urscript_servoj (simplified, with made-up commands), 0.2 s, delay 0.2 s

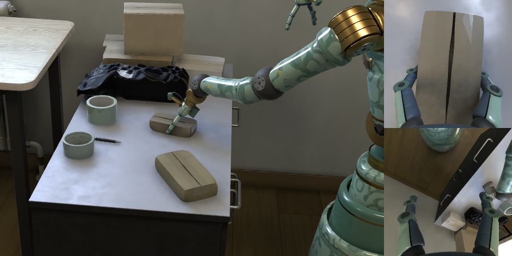R joints 108 11 -85 99 101 -96 -2, 353 53 968, 0 0 -100, 0 100 0, 83, tips 0 -50 96, 0 49 97. L joints 45 17 -4 37 -3 -51 128, 532 353 635, 38 32 -87, 65 -76 0, 68, tips 0 40 96, 0 -39 97. Torso joints 295. Camera -876 1205 1502, 74 -48 -47, -53 -85 5
right: servoj([1.8766, 0.1977, -1.4761, 1.7229, 1.7688, -1.6727, -0.0282])
right: rq_move(0)
right: set_thumb([0.000, -0.050, 0.096])
right: set_index([0.000, 0.049, 0.097])
left: servoj([0.7909, 0.2881, -0.0662, 0.6420, -0.0467, -0.8854, 2.2276])
left: rq_move(48)
left: set_thumb([0.000, 0.040, 0.096])
left: set_index([0.000, -0.039, 0.097])
set_torso([0.295])

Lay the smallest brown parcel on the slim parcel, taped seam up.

left: rq_move(109)
left: set_thumb([0.000, 0.032, 0.097])
left: set_index([0.000, -0.024, 0.097])
